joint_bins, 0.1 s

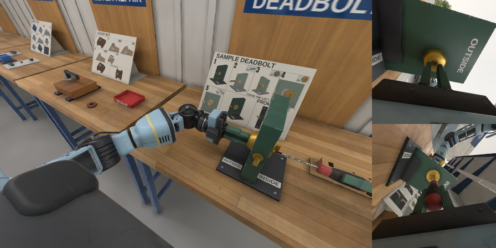R joints 62 37 -26 76 -48 78 142, 551 -188 139, 1 100 -2, -76 2 65, 29. L joints 72 33 -49 79 -40 59 7, 557 62 141, -2 -100 0, 0 0 100, 15. Torso joints 432. Base. Camera 172 45 491, 65 39 -65, 52 -86 0

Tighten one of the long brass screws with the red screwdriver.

124 126 134 131 123 128 93 0 128 128 128 128 128 128 128 36 128 128 128 128
